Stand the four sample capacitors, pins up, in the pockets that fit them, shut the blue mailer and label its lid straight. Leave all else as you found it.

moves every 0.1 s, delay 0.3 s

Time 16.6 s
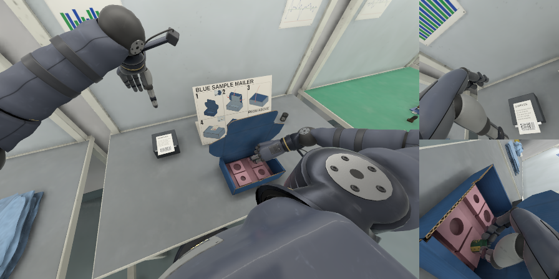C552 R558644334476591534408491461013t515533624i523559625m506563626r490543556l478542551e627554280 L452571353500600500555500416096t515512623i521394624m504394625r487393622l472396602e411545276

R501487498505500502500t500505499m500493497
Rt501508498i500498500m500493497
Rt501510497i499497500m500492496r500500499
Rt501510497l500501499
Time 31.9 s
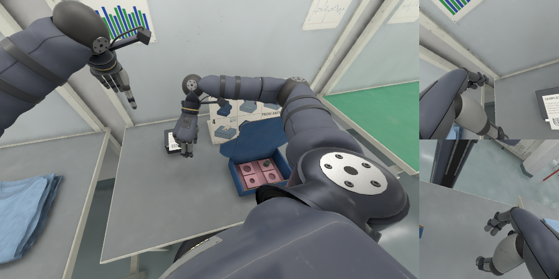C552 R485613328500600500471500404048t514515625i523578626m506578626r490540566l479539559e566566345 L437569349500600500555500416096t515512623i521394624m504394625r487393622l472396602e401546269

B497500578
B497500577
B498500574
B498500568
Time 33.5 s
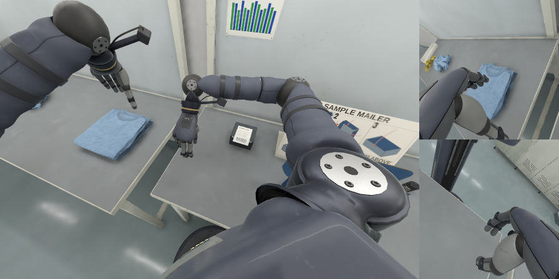C552 R486613327500600499471499404048t514515625i523578626m506578626r490540566l479539559e567566343 L437570349500600500555499416096t515512623i521394624m504394625r487393622l472396602e402546267

B437500499
B434500500
B432500500
B433500500
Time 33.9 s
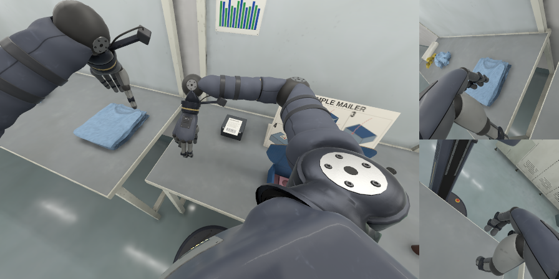C552 R486613328500600500471500404048t514515625i523578626m506578626r490540566l479539559e567566345 L437570349500600500555500416096t515512623i521394624m504394625r487393622l472396602e401546269

B435500500
B440500500
B447500500
B456500500
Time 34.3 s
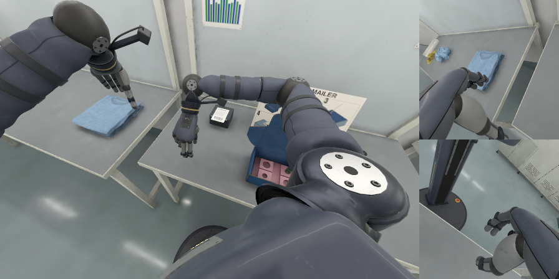C552 R486613328500600500471500404048t514515625i523578626m506578626r490540566l479539559e567566345 L437569349500600500555500416096t515512623i521394624m504394625r487393622l472396602e401546269

B465500500
B476500500
B488500500
B497500498
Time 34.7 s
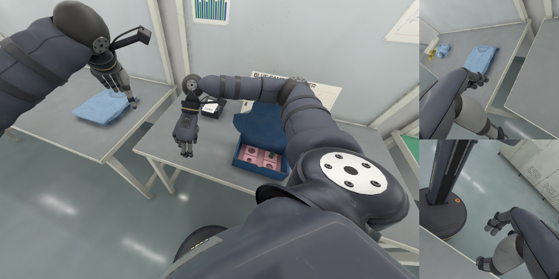C552 R485613328500600500471500404048t514515625i523578626m506578626r490540566l479539559e566566346 L437569349500600500555500416096t515512623i521394624m504394625r487393622l472396602e400546270

B500500491
B500500479
L502499500 B499500466
R503499499 B498500455
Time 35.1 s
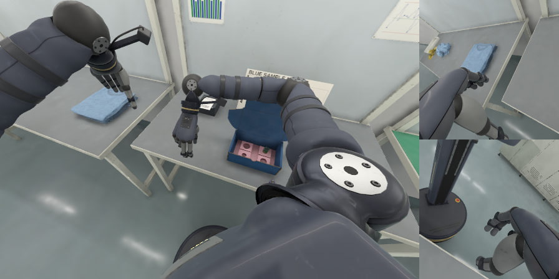C552 R485613328500600500471500404048t514515625i523578626m506578626r490540566l479539559e566566346 L437569349500600500555500416096t515512623i521394624m504394625r487393622l472396602e401546270

R503500500 L504499500 B498500446
B498500438
R500500500 B498500431
L500500500 B498500426
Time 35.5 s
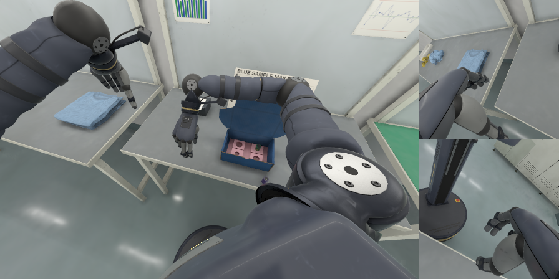C552 R486613328500600500471500404048t514515625i523578626m506578626r490540566l479539559e567566345 L437569349500600500555500416096t515512623i521394624m504394625r487393622l472396602e401546269

B497500422
L502499500 B497500419
R501500499 B497500418
B497500420
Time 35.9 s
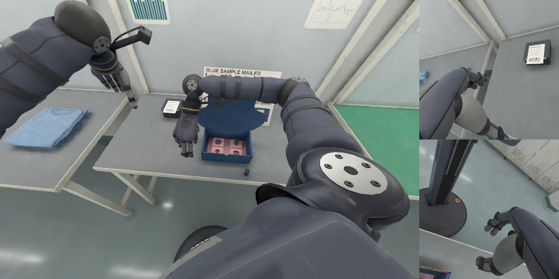C552 R486613328500600500471500404048t514515625i523578626m506578626r490540566l479539559e567566345 L438570349500600500555500416096t515512623i521394624m504394625r487393622l472396602e402546269

R500500500 B497500424
B497500428
B498500434
B498500442
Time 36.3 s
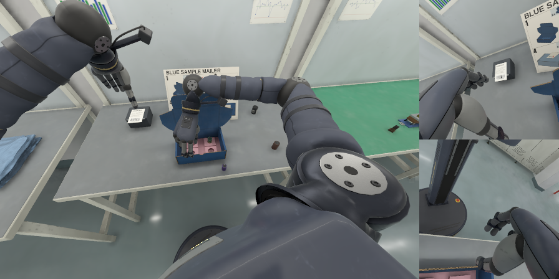C552 R486613328500600500471500404048t514515625i523578626m506578626r490540566l479539559e567566345 L438569349500600500555500416096t515512623i521394624m504394625r487393622l472396602e401546269

L499500499 B498500451
B498500461
R498500499 B499500472
L498500499 B499500483
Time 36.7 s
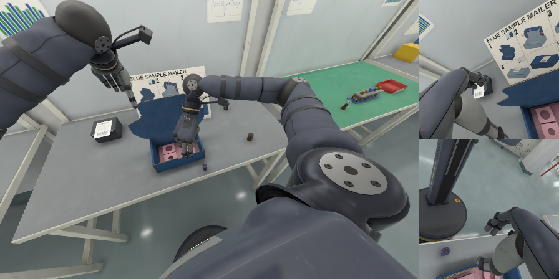C552 R486613328500600500471500404048t514515625i523578626m506578626r490540566l479539559e567566345 L438569350500600500555500416096t515512623i521394624m504394625r487393622l472396602e401546269

R498500499 L497500499
hold
hold
hold
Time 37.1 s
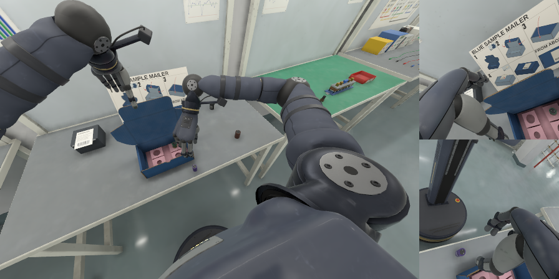C552 R486613328500600500471500404048t514515625i523578626m506578626r490540566l479539559e566566345 L437569349500600500555500416096t515512623i521394624m504394625r487393622l472396602e401546269

hold
R500511500
R499523501
R499533502
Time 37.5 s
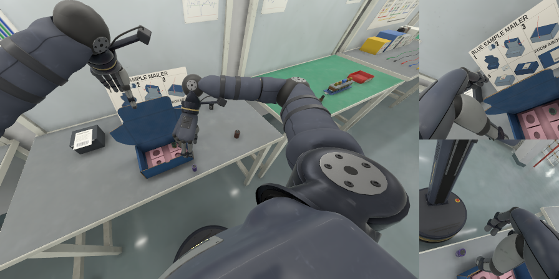C552 R486613328500600500471500404048t514515625i523578626m506578626r490540566l479539559e567566345 L437569349500600500555500416096t515512623i521394624m504394625r487393622l472396602e401546269

R499537502
R499536502
R499532501
R499526500e497507499
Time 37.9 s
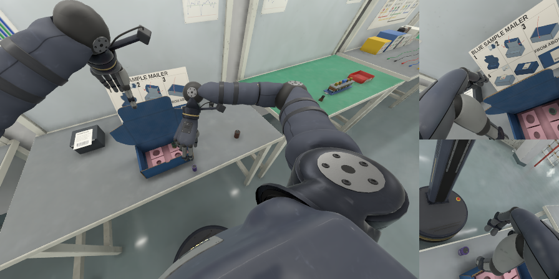C552 R485622328500600499471500404048t514515625i523578626m506578626r490540566l479539559e566570344 L437569349500600500555500416096t515512623i521394624m504394625r487393622l472396602e401546269

R500520500
R500510500
hold
hold
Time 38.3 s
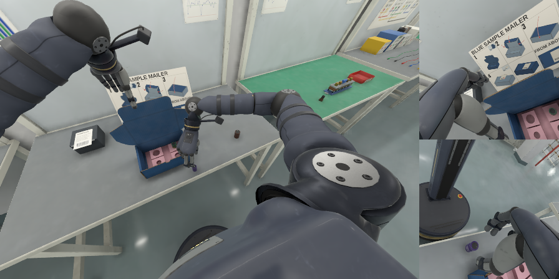C552 R485636329500600499471500404048t514515625i523578626m506578626r490540566l479539559e565575343 L437569349500600500555500416096t515512623i521394624m504394625r487393622l472396602e401546269

hold
R499500500
R499502499t501505500i500495500m500495500
R499511496t501513500i500487500m500487500
R499520493t500513500i500487500m500487500
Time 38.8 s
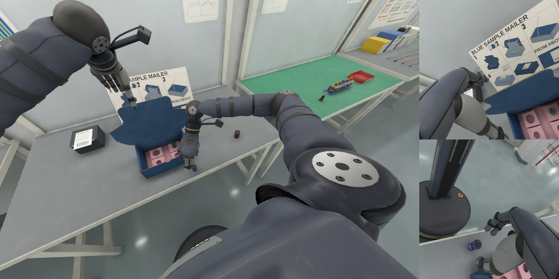C552 R485638329500600500471500404048t514515625i523578626m506578626r490540566l479539559e564576343 L437569349500600500555500416096t515512623i521394624m504394625r487393622l472396602e401546269

R500523494t500512500i500487500m500487500
R501522498i500493500m500493500
R501517500i500495499m500496499
R500513499t500500499m500498499
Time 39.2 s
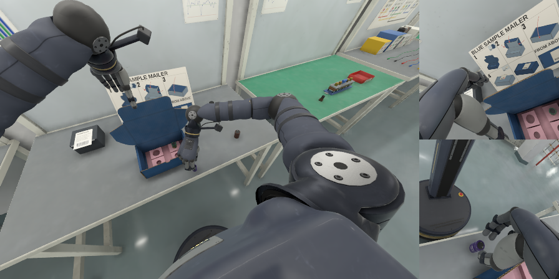C552 R484644327500600500471500404024t515527625i523566626m506565626r490540566l479539559e564578343 L437569349500600500555500416096t515512623i521394624m504394625r487393622l472396602e401546269

R500508499t501508498i500496499m500495498r500500499
Rt501512497i499495499m500495498r500500497l500500498
Rt501513497m500495498
Rt501513496i499494498m500494498r500500497l501500497
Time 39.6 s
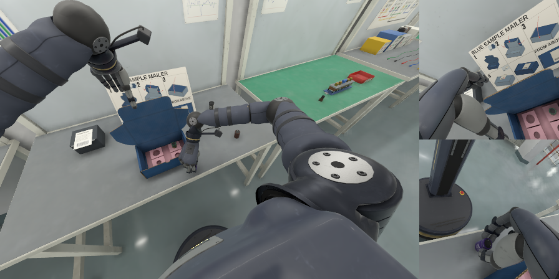C552 R484650327500600500471500404017t515529625i524560625m506561626r490540566l479539559e563581342 L437569349500600500555500416096t515512623i521394624m504394625r487393622l472396602e401546269

R500498500t501514496m500493498r500500497
R498488500500501500500t501515495i499493497m499493497l501501498
R494475500500504500500t501516495m499492496r500500497l500500498
R484467499499508501500t501513496i499494498m500493497l500500498e497486505
